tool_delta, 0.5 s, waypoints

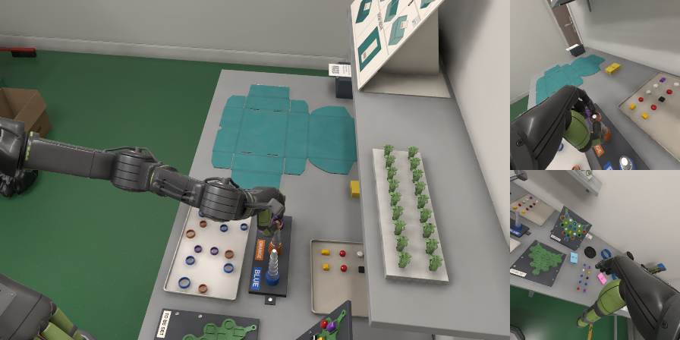R -271 579 280, 0 100 0, 95 0 -30, 96, tips 15 -12 123, 21 106 124, 4 106 125, -13 107 122, -28 104 102. L 61 803 662, 35 94 -4, -37 10 -92, 10, tips 17 -28 106, 18 -64 108, 7 -43 69, -10 -41 61, -21 -39 55. Base. Camera 913, 1 69 72, 100 -1 0

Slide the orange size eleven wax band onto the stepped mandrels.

R500500500500500500500 L482506549500500500497t500499499i500503499m500500500r500500501l501501501 B500500500
